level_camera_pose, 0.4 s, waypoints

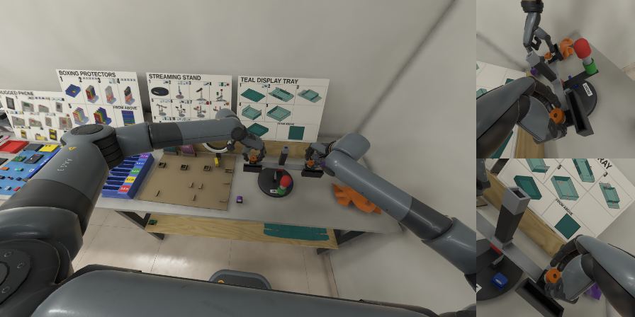R 313 529 424, 1 100 0, -2 0 100, 31, tips 16 22 123, 26 69 124, 6 71 125, -13 42 57. L 64 529 445, -2 100 1, -99 -2 -11, 31, tips 16 -23 124, 26 -70 125, 6 -70 125, -14 -43 56. Head 6 50. Camera 707, 0 77 64, 100 0 0
R578632356501600500498500600031t500500500i500500500m500500500r500500500 L516632361498600501401498489031t500500500i500500500m500500500r500500500 E500500

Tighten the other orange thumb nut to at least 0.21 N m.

R579632356500600500438500578032t500499500r500500502 L517632361499600500430499429031i500501500m500500499r500502508
